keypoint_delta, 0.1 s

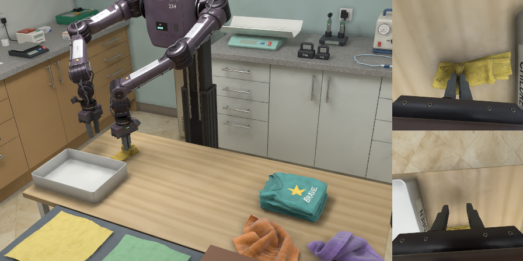R -505 892 1679, 0 100 0, 44 0 90, 36. L -355 946 1629, 0 100 0, -71 0 -70, 6. Base. Camera 985, -2 47 88, 100 5 0

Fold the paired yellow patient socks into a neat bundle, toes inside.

R500500500 L501500500479499481517500519 B500500500
